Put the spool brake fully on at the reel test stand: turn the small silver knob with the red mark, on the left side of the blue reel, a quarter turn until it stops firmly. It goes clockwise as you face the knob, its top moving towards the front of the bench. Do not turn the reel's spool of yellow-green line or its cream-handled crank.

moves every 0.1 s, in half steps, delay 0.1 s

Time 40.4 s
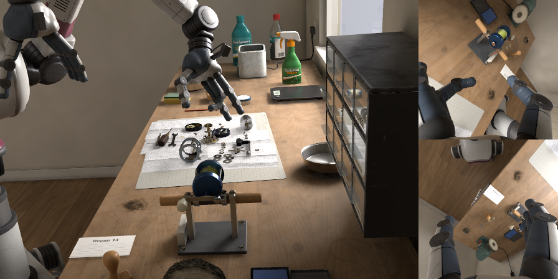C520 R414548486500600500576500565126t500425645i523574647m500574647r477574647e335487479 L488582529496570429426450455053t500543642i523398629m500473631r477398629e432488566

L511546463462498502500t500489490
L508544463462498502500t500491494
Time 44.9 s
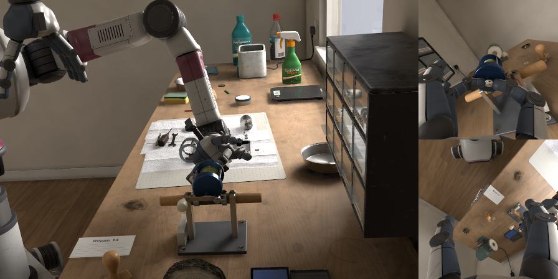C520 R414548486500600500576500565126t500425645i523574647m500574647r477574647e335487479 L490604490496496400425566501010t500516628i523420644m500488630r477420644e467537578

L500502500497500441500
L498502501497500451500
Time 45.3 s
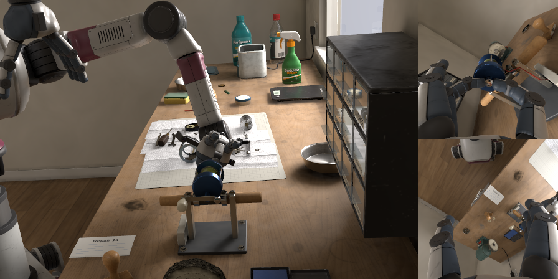C520 R414548486500600500576500565126t500425645i523574647m500574647r477574647e335487479 L491605490495495400456590498010t500516628i523422645m500488630r477422645e467538577

hold
L497500500500500500500
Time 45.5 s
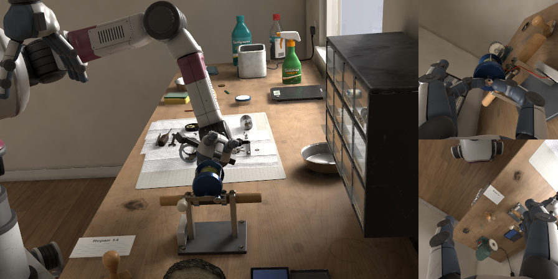C520 R414548486500600500576500565126t500425645i523574647m500574647r477574647e335487479 L491605490495496400458591498010t500516628i523422645m500488630r477422645e467538577

hold
Lt500494497m500512494
Lt500499500m500501500
Lt500502500m500499500
Lt500503500m500497500
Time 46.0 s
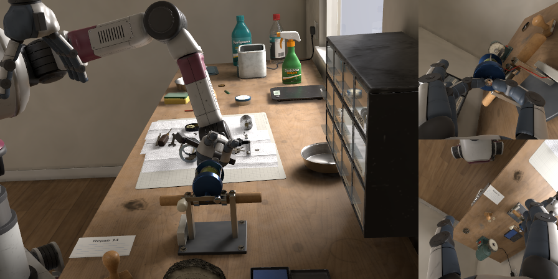C520 R414548486500600500576500565126t500425645i523574647m500574647r477574647e335487479 L491605491495495400458591498011t500516628i523422645m500487631r477422645e467538577

Lt500504500m500497500
Lt500506501i500493496m500494499r500493496
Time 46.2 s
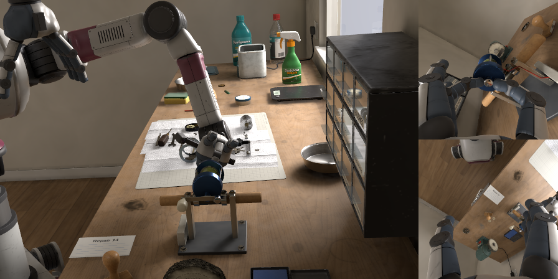C520 R414548486500600500576500565126t500425645i523574647m500574647r477574647e335487479 L490605490495495400458591498015t500518628i523422645m500485631r477422645e467538577

Lt500506500i500486492m500494499r500486492
Lt500506501i500486492m500496499r500486492
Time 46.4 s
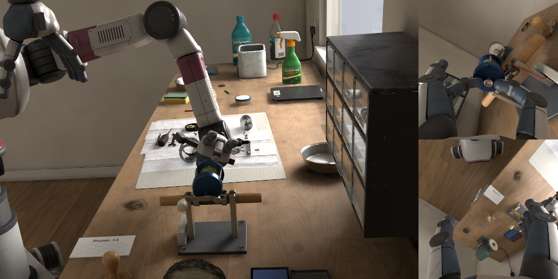C520 R414548486500600500576500565126t500425645i523574647m500574647r477574647e335487479 L490605490495495400458591498020t500520628i523420644m500483631r477420644e467538577

Lt500505501i500487492m500499500r500487492
Li500489492r500489492
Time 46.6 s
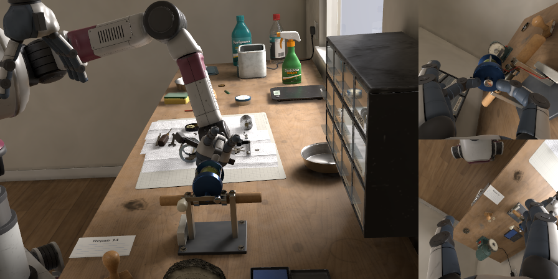C520 R414548486500600500576500565126t500425645i523574647m500574647r477574647e335487479 L490605490495495400458591498025t500523628i523410638m500480630r477410638e467538577

L501502509t500509502i500490492m500495501r500490492
L501502526t500509502i500492494m500495500r500492494
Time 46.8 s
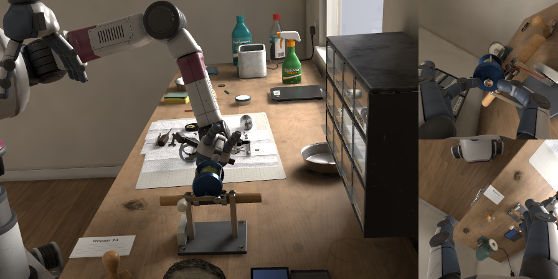C520 R414548486500600500576500565126t500425645i523574647m500574647r477574647e335487479 L490605491495495400458591498027t500524629i523404634m500480630r477404634e467538577

L504500551t500508501m500492500e501496529
L505498577t500504499m500492500e499490540
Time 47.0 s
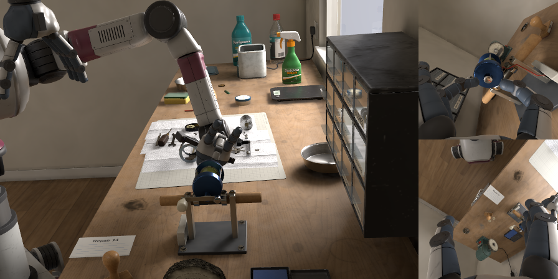C520 R414548486500600500576500565126t500425645i523574647m500574647r477574647e335487479 L491605494495496400458591498036t500530630i523398630m500476631r477398630e468538579

L506500591t500502500
L506500596t500504502m500493503
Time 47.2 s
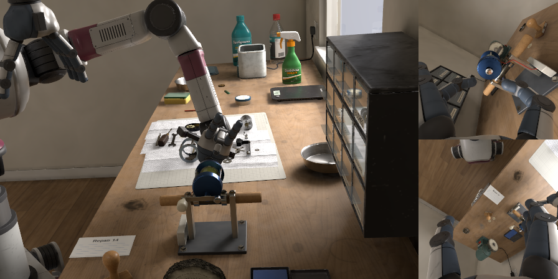C520 R414548486500600500576500565126t500425645i523574647m500574647r477574647e335487479 L491605503495495400458591498043t500532629i523397629m500472631r477397629e467536583

L506500584
L506500564
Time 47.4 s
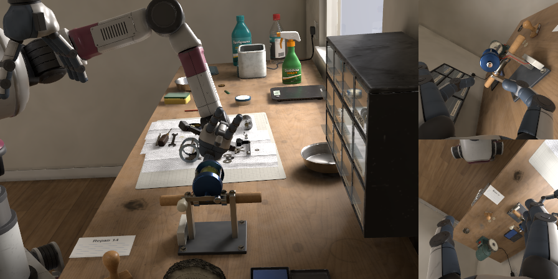C520 R414548486500600500576500565126t500425645i523574647m500574647r477574647e335487479 L492605513495496400458591498048t500534630i523397629m500468632r477397629e467536590

L503500539
L502500516
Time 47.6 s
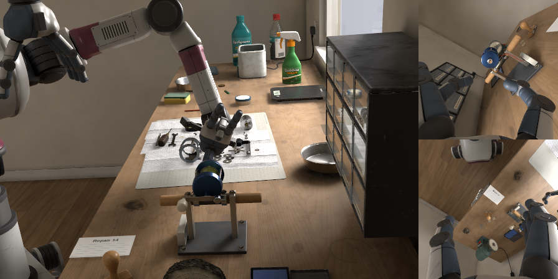C520 R414548486500600500576500565126t500425645i523574647m500574647r477574647e335487479 L492605519495496400458591498052t500536631i523397629m500466633r477397629e466535594

hold
hold
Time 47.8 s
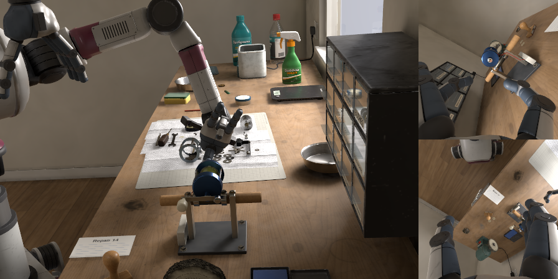C520 R414548486500600500576500565126t500425645i523574647m500574647r477574647e335487479 L492605520495495400458591498052t500536632i523397629m500466634r477397629e466535596

L500500500
hold
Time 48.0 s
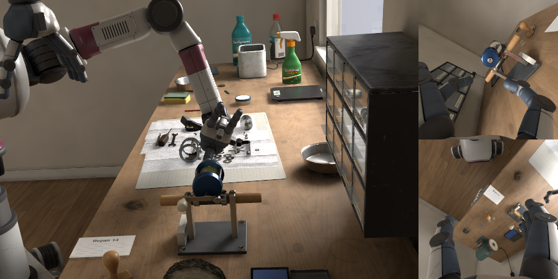C520 R414548486500600500576500565126t500425645i523574647m500574647r477574647e335487479 L492605520495495400458591498052t500536632i523397629m500466634r477397629e466535596

hold
hold
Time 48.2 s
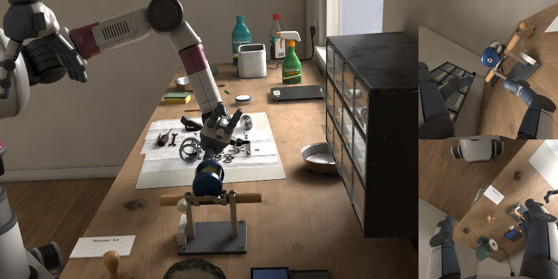C520 R414548486500600500576500565126t500425645i523574647m500574647r477574647e335487479 L492605520495495400458591498052t500536632i523397629m500466634r477397629e466535596

hold
hold
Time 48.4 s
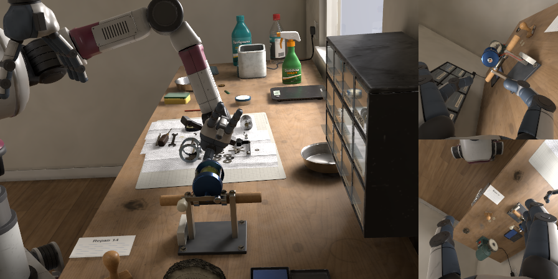C520 R414548486500600500576500565126t500425645i523574647m500574647r477574647e335487479 L492605520495495400458591498052t500536632i523397629m500466634r477397629e466535596

hold
hold
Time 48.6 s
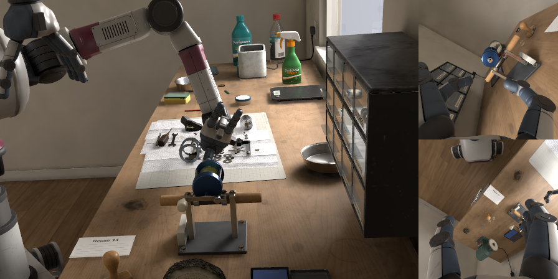C520 R414548486500600500576500565126t500425645i523574647m500574647r477574647e335487479 L492605520495495400458591498052t500536632i523397629m500466634r477397629e466535596

hold
hold
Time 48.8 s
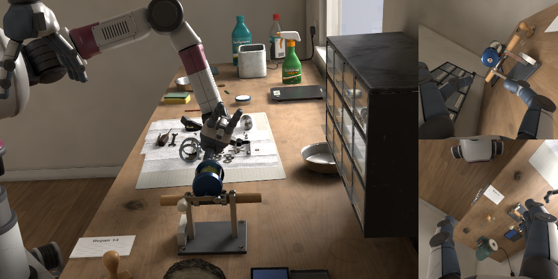C520 R414548486500600500576500565126t500425645i523574647m500574647r477574647e335487479 L492605520495495400458591498052t500536632i523397629m500466634r477397629e466535596

hold
hold
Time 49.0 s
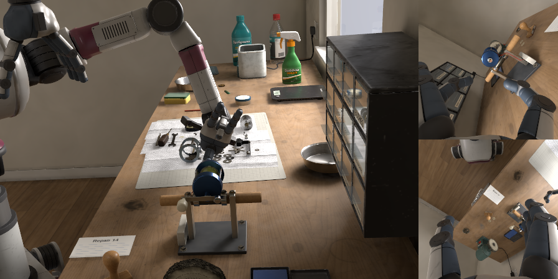C520 R414548486500600500576500565126t500425645i523574647m500574647r477574647e335487479 L492605520495495400458591498052t500536632i523397629m500466634r477397629e466535596

hold
hold
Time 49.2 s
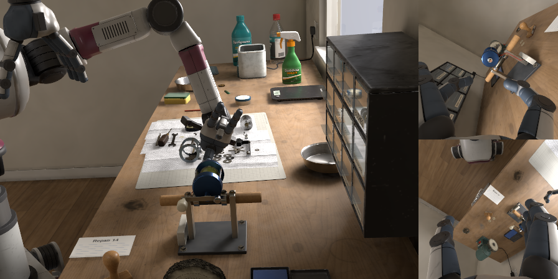C520 R414548486500600500576500565126t500425645i523574647m500574647r477574647e335487479 L492605520495495400458591498052t500536632i523397629m500466634r477397629e466535596

done
